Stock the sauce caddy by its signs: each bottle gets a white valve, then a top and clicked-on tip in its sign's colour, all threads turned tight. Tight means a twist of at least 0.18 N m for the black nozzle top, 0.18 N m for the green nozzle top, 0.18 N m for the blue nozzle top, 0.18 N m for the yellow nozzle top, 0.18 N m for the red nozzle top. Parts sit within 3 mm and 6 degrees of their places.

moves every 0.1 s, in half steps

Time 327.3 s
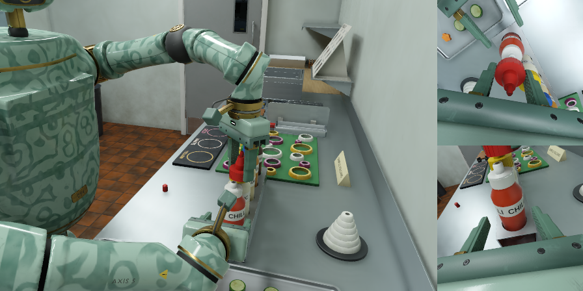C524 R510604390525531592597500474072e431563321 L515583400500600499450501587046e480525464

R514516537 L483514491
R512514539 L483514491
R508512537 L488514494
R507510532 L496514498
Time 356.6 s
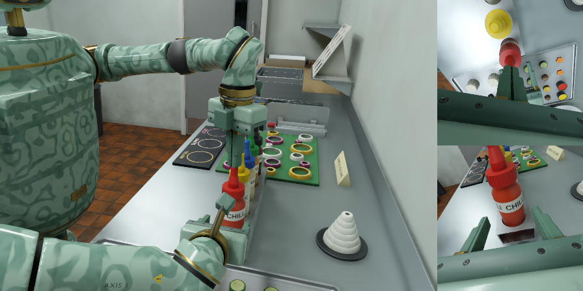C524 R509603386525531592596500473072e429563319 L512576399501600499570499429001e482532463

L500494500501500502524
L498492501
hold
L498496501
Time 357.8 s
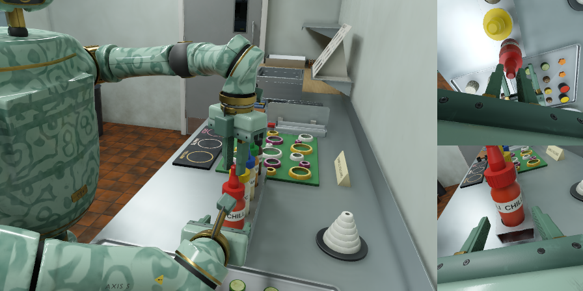C524 R509603386525531592596500473072e429563319 L512579399500600500570500429015e482534464

hold
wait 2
L500492500
L500486500
L497486500
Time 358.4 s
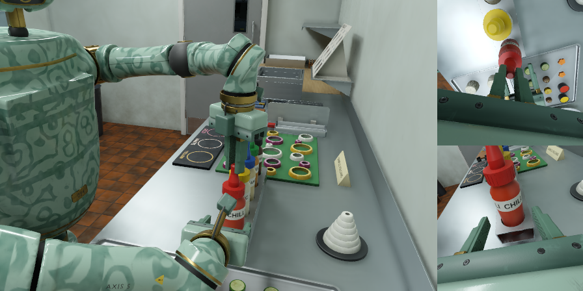C524 R510604386525531592596500474072e429563319 L513578399500600500571500429015e482534463

hold
L498494501
hold
hold
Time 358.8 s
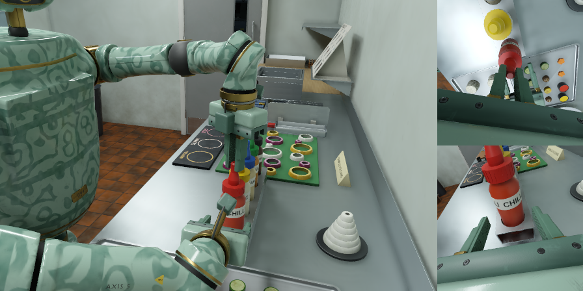C524 R510604386525531592596500474072e429563319 L513578399500600500571500429015e482533463

L497496500
L497498500
L496500498
L496504498
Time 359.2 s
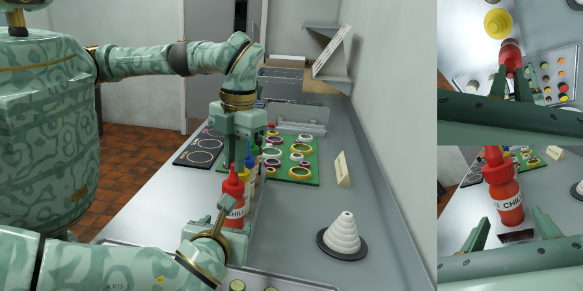C524 R510604386525531592596500473072e429563319 L512578398500600500571500429015e482533463

L497506500
L498506501
hold
L498500501500500500517
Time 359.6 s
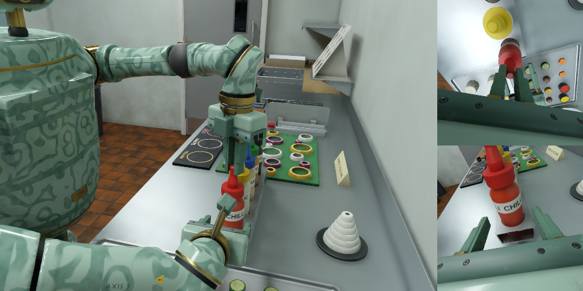C524 R509604386525531592596500473072e429563319 L512579398500600500571500429017e482534463

hold
hold
hold
R498496497 L498494501
R495484486 L498472501
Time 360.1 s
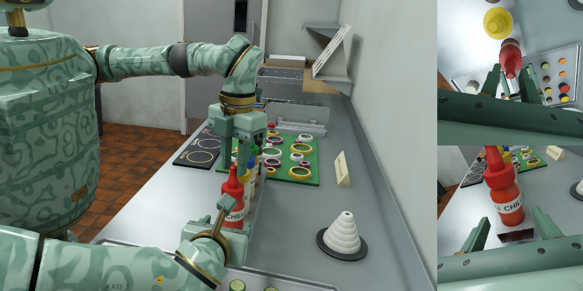C524 R509603385525531592596500474072e429563319 L512579398500600500571500429032e482534463

R492468473 L490452507
R488454459 L465450530
R485450451 L439464555500500500540
R487456460 L423474571
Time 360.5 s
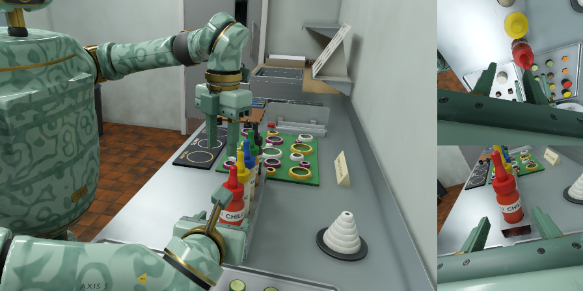C524 R507594376525531592596500473072e425558314 L503570406501600500570499429061e484528472

R491468472e489476486 L422480572
R495484486 L437486559
L454490542
L474494522
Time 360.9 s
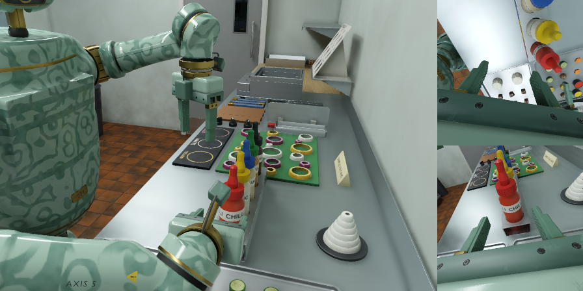C524 R506591374525531592596500473072e423555312 L492567416501600499571499429072e485523487

hold
R498498501
L498500501
hold
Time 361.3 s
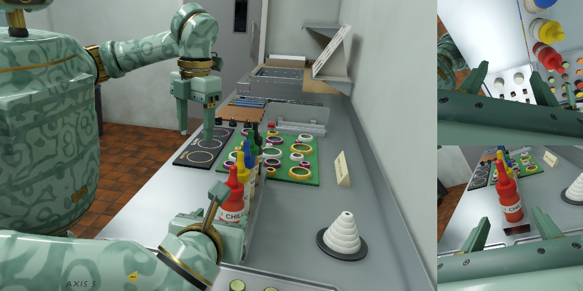C524 R506591374525531592596500473072e423555312 L491567417500600500571500429072e485523488

hold
hold
hold
hold
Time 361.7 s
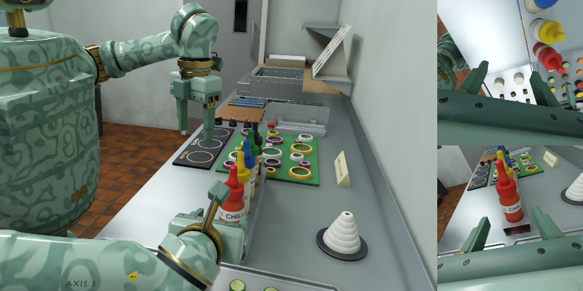C524 R506591374525531592596500473072e423555312 L491567417500600500571500429072e485523488

hold
hold
hold
hold
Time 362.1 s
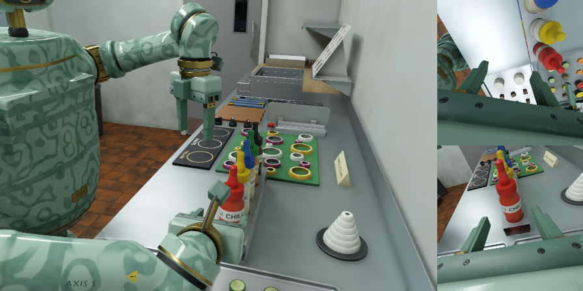C524 R506591374525531592596500473072e423555312 L491567417500600500571500429072e485523488

done
